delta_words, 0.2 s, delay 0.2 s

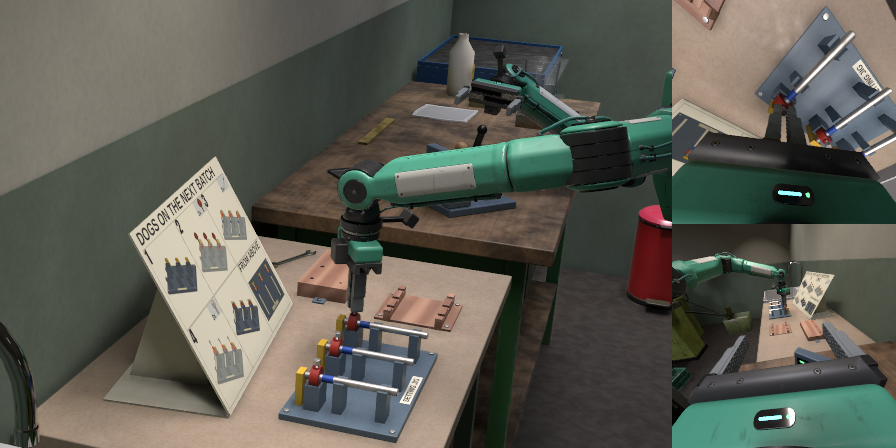R 364 516 2363, -39 7 -92, -92 -7 39, 110. L 74 714 1659, 0 100 1, 26 1 -97, 8. Base. Camera 812, 2 33 94, 100 -6 0

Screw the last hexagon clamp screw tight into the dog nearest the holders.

R right 0 tipaway 0 L left 1 down 1 near 1 tipnear 1 cw 2 open 13
